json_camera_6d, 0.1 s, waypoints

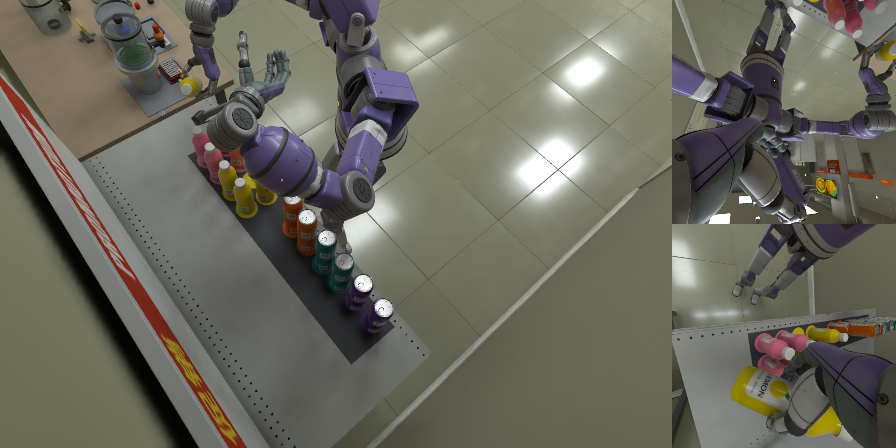R -433 -421 1226, -75 47 46, 66 62 43, 47, tips 16 15 124, 21 78 126, 4 78 125, -13 78 122. L -158 -357 828, -6 -100 8, -47 -4 -88, 77, tips 15 -1 125, 21 -92 125, 4 -93 126, -12 -93 122. Base. Camera 1214, 7 -42 -90
{"right": {"position": [-0.433, -0.421, 1.226], "rotation": [0.082, -0.624, 0.777, 0.656, 0.621, 0.429], "gripper": 0.047, "thumb": [0.016, 0.015, 0.124], "index": [0.021, 0.078, 0.126], "middle": [0.004, 0.078, 0.125], "ring": [-0.013, 0.078, 0.122]}, "left": {"position": [-0.158, -0.357, 0.828], "rotation": [-0.879, 0.088, 0.468, -0.473, -0.041, -0.880], "gripper": 0.077, "thumb": [0.015, -0.001, 0.125], "index": [0.021, -0.092, 0.125], "middle": [0.004, -0.093, 0.126], "ring": [-0.012, -0.093, 0.122]}, "base": [0.000, 0.000, 0.000]}

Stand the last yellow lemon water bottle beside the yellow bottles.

{"right": {"position": [-0.379, -0.379, 1.198], "rotation": [0.103, -0.354, 0.930, 0.634, 0.744, 0.213], "gripper": 0.034, "thumb": [0.017, 0.045, 0.117], "index": [0.021, 0.062, 0.122], "middle": [0.004, 0.068, 0.123], "ring": [-0.013, 0.073, 0.121]}, "left": {"position": [-0.158, -0.357, 0.828], "rotation": [-0.877, 0.092, 0.472, -0.477, -0.045, -0.878], "gripper": 0.076, "thumb": [0.015, -0.001, 0.125], "index": [0.021, -0.092, 0.125], "middle": [0.004, -0.093, 0.126], "ring": [-0.012, -0.093, 0.122]}, "base": [0.000, 0.000, 0.000]}
